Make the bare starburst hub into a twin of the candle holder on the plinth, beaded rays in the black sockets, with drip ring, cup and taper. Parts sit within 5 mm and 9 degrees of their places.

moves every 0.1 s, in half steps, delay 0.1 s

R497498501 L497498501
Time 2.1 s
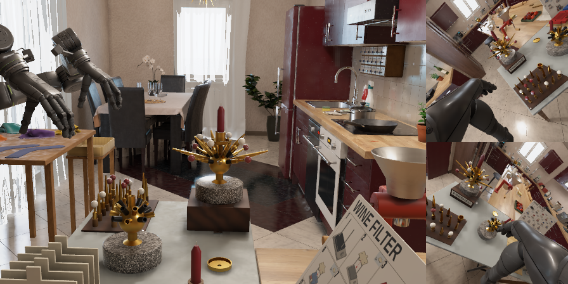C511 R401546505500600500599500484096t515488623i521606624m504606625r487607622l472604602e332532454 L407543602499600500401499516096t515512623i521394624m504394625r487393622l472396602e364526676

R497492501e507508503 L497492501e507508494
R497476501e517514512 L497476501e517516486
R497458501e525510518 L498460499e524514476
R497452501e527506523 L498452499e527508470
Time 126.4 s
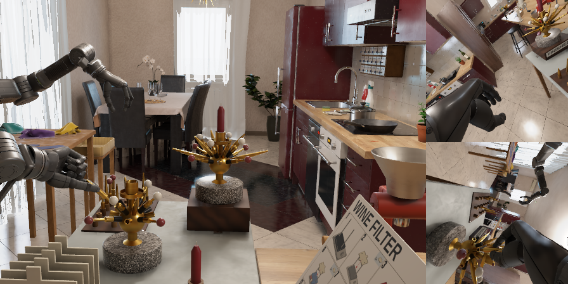C511 R433572482583545532464500593000t515536625i516557626m507545564r490542557l478542551e341553400 L415550645509600501401509492026t515474625i521433625m504433625r488433622l472430609e320538668

hold
hold
hold
hold
R501498503
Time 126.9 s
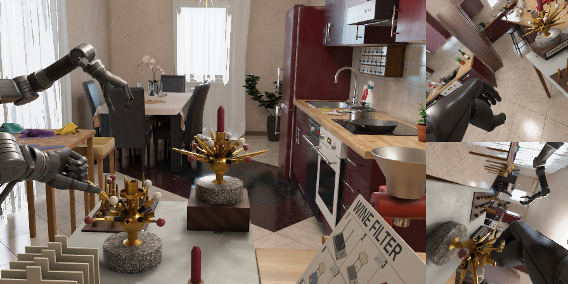C511 R433572482583545531464501593000t515536625i516557626m507545564r490542557l478542551e341553400 L415550645509600501401509492026t515474625i521433625m504433625r488433622l472430609e320538668

R502498505
hold
hold
hold
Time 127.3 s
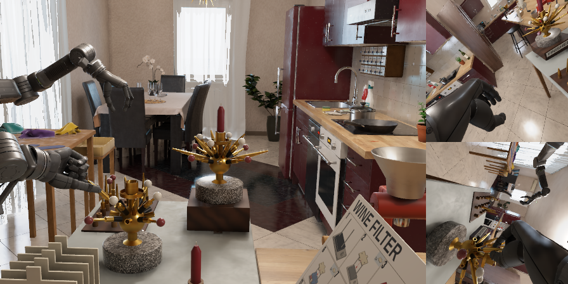C511 R434572483583545531465501593000t515536625i516557626m507545564r490542557l478542551e342552400 L415550645509600501401509492026t515474625i521433625m504433625r488433622l472430609e320538668

R501500503503498499500
R503502503
R505504504
R506506505
R509508504
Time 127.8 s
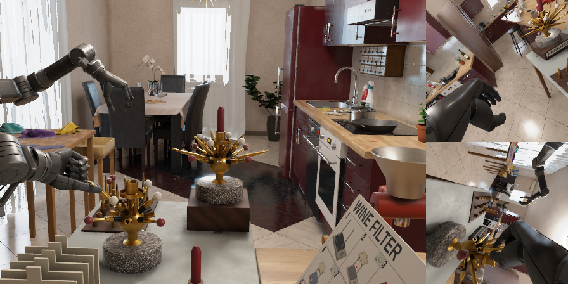C511 R434573483583545533464500593000t515536625i516557626m507545564r490542557l478542551e342552400 L415550645509600501401509492026t515474625i521433625m504433625r488433622l472430609e320538668

R510508502
R511512505
R513514506
R513514506
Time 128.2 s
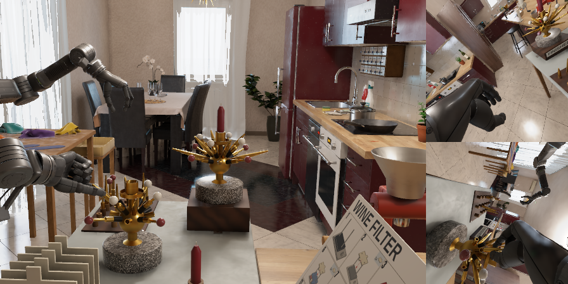C511 R436575484583545533464500593000t515536625i516557626m507545564r490542557l478542551e345551400 L415550645509600501401509492026t515474625i521433625m504433625r488433622l472430609e320538668

R512512503
R507506503
hold
hold
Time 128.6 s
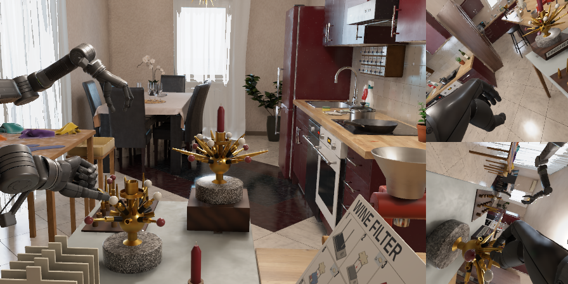C511 R438577485583545533464500593000t515536625i516557626m507545564r490542557l478542551e347550400 L415550645509600501401509492026t515474625i521433625m504433625r488433622l472430609e320538668

hold
hold
hold
Rt501505499i501495499
R500500500500498500500t499500500i500499500
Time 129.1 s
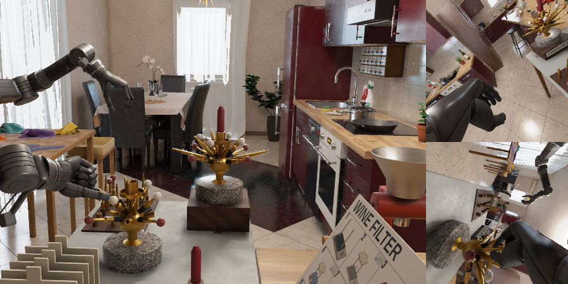C511 R438577485583545533464500593000t515536625i516557626m507545564r490542557l478542551e348550400 L414550645509600501401509492026t515474625i521433625m504433625r488433622l472430609e320538668

Rt500499500i500501500
R502498501500500500500t500498500i500501500
Ri500502500
R499498502t500497500i499503500
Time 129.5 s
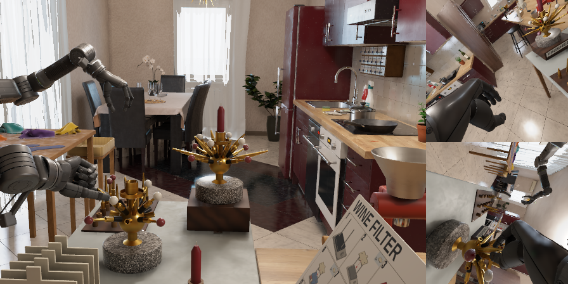C511 R438577485583545533463500593003t514534625i516558626m507545564r490542557l478542551e347550401 L415550645509600501401509492026t515474625i521433625m504433625r488433622l472430609e320538668

R488494497t500495499i499507499m500500502r500499502l501498502
R475488491t500496499i499505499m500499507r500499504l500499503
R462488492501500498500t501498500l500498505e456522500
R454496499500498496500m500500502l500499504
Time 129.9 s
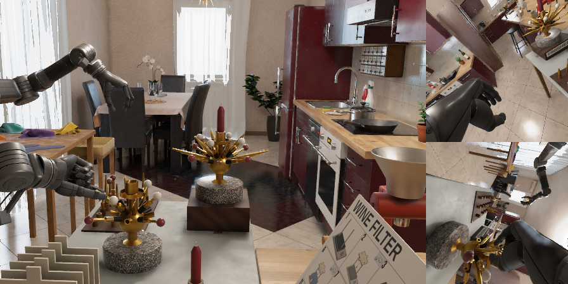C511 R435576484583544533463500593010t514529624i515564625m507544569r490541560l478541554e345552401 L415550645509600501401509492026t515474625i521433625m504433625r488433622l472430609e320538668

R449514516496490489500m500500502r500500502
R448528532495484482500l500500502
R453540545493480477500r500500502
R464546552492478474500m499500502r500500502l501500502
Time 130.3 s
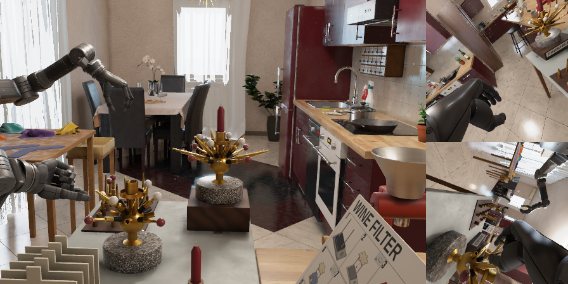C511 R425579488584538538457505590010t515529625i515564625m507544571r490541562l478540557e336557401 L414550645509600501401509492026t515474625i521433625m504433625r488433622l472430609e320538668

R471550564492474474500m499500502e521520507
R477552575495474478500m500500502r500500502
R484552585497478483500i500499500m500500502e555536518
R494548592499482488500e562558532
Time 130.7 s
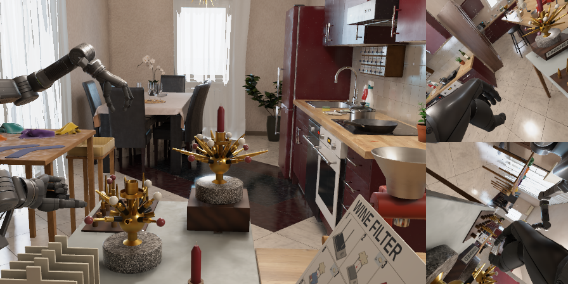C511 R419589502582525551445518581010t515529625i515565626m506544573r490541565l479539559e339562403 L414550645509600501401509492026t515474625i521433625m504433625r488433622l472430609e320538668

R506540599503488499500r500499501e566578549
R515530603506492507500e567588565
R525518606508498517500e568592579
R533508603511504525500
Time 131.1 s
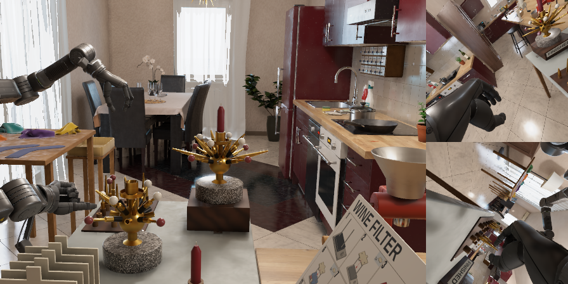C511 R420597522579523557439517577010t515529625i515564626m506544574r490540566l479540559e351576412 L415550645509600501401509492026t515474625i521433625m504433625r488433622l472430609e320538668

R540498592510506526500
R542494578509506524500
R536492560505506518500
R529494544
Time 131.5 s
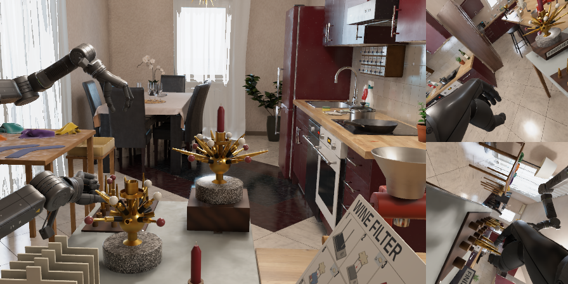C511 R428597540576532556440502580010t515529625i515564626m506544574r490540566l479540559e364591429 L415550645509600501401509492026t515474625i521433625m504433625r488433622l472430609e320538668

R520498524
R510506511
R504516502502500501500
R500522500
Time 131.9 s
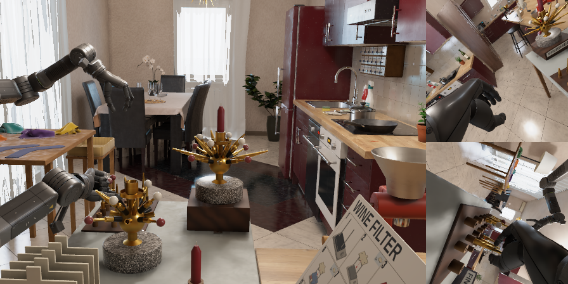C511 R431598545576534555441500581010t515529625i515564626m506544574r490540566l479540559e368595437 L415550645509600501401509492026t515474625i521433625m504433625r488433622l472430609e320538668

R499518497
hold
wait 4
R500498496
hold
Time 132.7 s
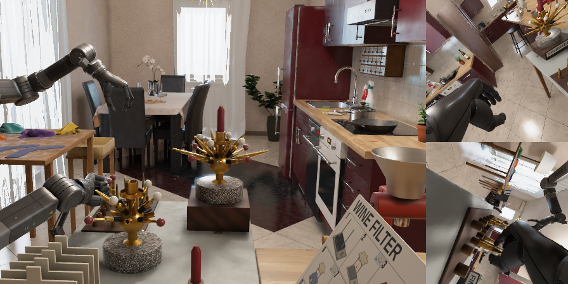C511 R431601545576534555441500581010t515529625i515564626m506544574r490540566l479540559e367595437 L415550645509600501401509492026t515474625i521433625m504433625r488433622l472430609e320538668

hold
hold
Rt500504500i501497500
R501498498t500506500i501495500
Rt500506500i501494500
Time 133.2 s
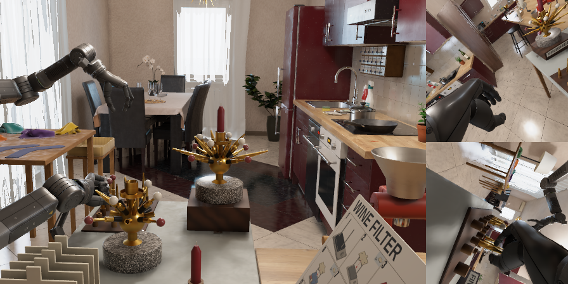C511 R431601545576534555441500581008t515530625i515563626m506544574r490540566l479540559e367595437 L415550645509600501401509492026t515474625i521433625m504433625r488433622l472430609e320538668

Rt500506500i500495500
Rt500506500i500494500
Rt500503499i500497499
Rt500507497i501492497m500500498r500501498l500500499
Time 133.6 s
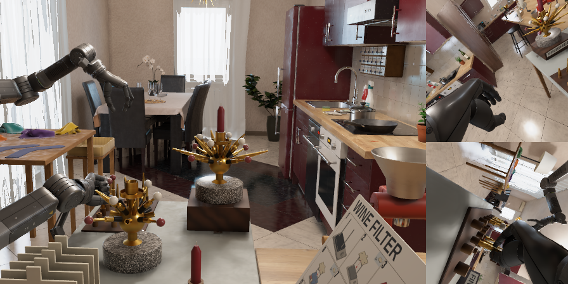C511 R432601545576534555441500581000t515536625i516558626m506544574r490540566l479540559e367595437 L415550645509600501401509492026t515474625i521433625m504433625r488433622l472430609e320538668

Rt501508496i502491496m500500497r500500497l500500497
Rt501510497i502490497m500500497
Rm500500497r500500497l501500498
Rm500500497r500500497l501501498
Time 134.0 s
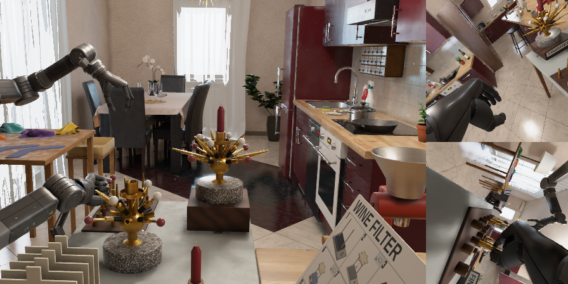C511 R432601545576534555441500581000t515536624i516557626m506544572r491540563l479540557e367595437 L415550645509600501401509492026t515474625i521433625m504433625r488433622l472430609e320538668

R500496500m500500497l500501498
R500484500m500500497r499500497l500500498
R500466500m500500497l500500498
R501444498499502502500
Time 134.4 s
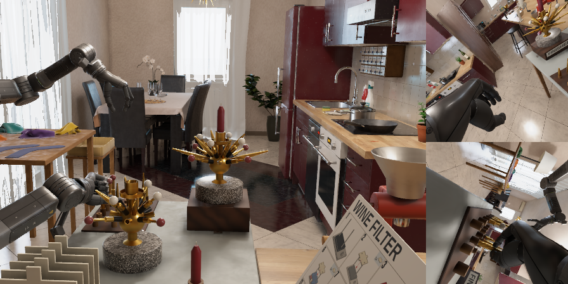C511 R432600545576534555441500581000t515537625i516557626m506544568r490540560l479540554e368595437 L415550645509600501401509492026t515474625i521433625m504433625r488433622l472430609e320538668

R503428499499504502500m500500497r500501498l500501498e524494511
R510410502499512506500e533498528
R520398505498520510500e546498545
R526402505498528514500m500501499r500502499e557496559
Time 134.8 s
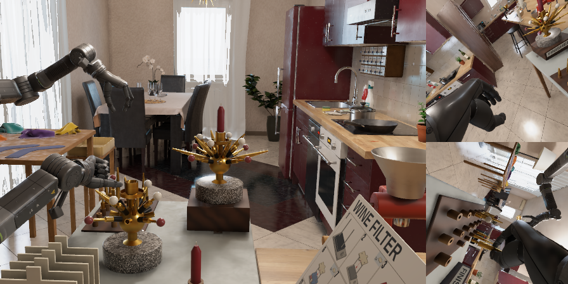C511 R432587545577536553444499583000t515537625i516557626m506544565r490541558l478541552e372594439 L415550645509600501401509492026t515474625i521433625m504433625r488433622l472430609e320538668

R529414504498534519500e558494566
R530426502497536521500e561488569
R529430498497534521500e564476568
R533436495495534522500
